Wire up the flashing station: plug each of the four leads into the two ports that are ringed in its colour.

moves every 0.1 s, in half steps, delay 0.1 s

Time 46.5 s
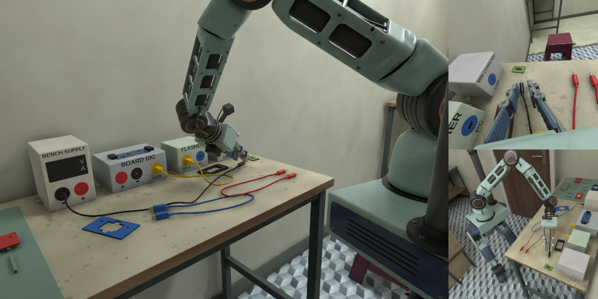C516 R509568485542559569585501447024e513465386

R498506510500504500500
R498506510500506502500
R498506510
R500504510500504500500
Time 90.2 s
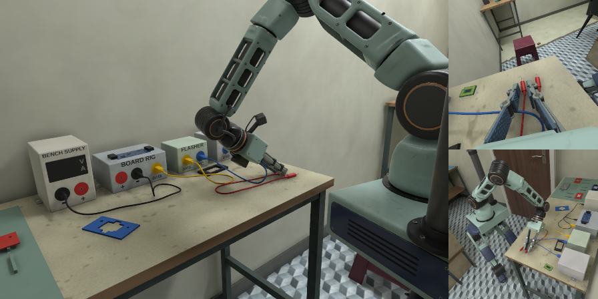C516 R536575467564560548559502419020e544463433

hold
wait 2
R500500500500500500480
R500500502
hold
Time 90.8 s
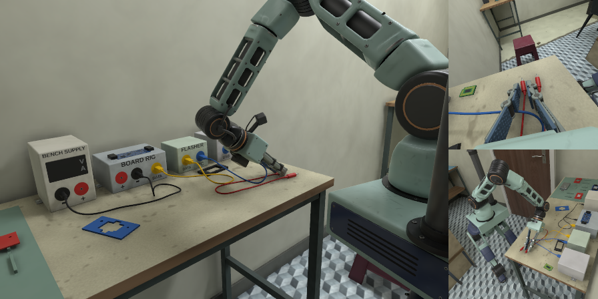C516 R536575467564561548559502419013e544462433

hold
hold
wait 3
R500498500
R500488498
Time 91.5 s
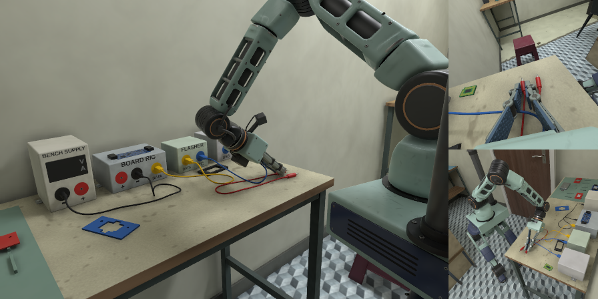C516 R536575467564561548559502419011e544462433

R501476494500496500500
R501458480500488500500
R496444463500478500500
R480442446500470500500
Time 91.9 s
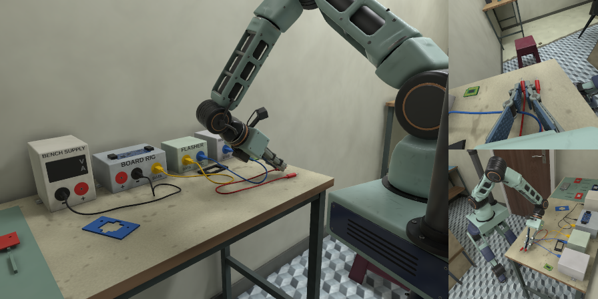C516 R536570465561561550562502422011e546458430

R465452436498466498500
R449462435498464498500
R438470442500464498500e492482462
R429478448500464498500e486492472
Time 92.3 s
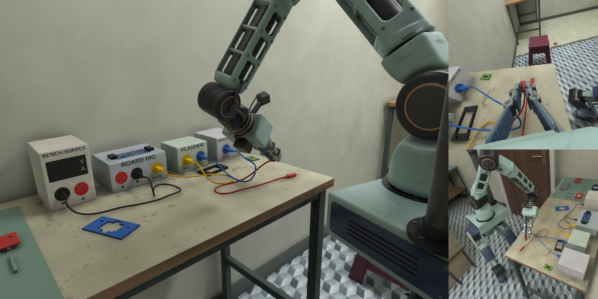C516 R529559452547561564580502440011e548447417

R422484453500464500500e482496475
R416486457500462500500
R417490463500462500500
R414492468500462500500
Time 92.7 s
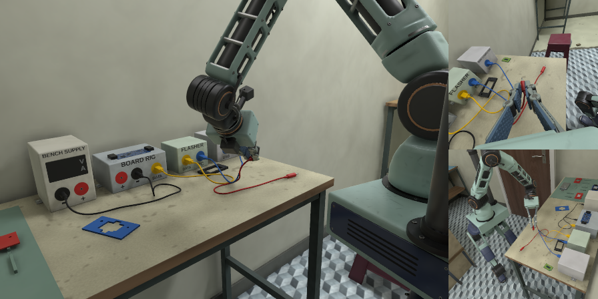C516 R512555442528560575593501464011e544446411

R410494470500462500500
R409498474498464502500e484508496
R410500478498464502500e486510500
R408502482500462502500e486510502
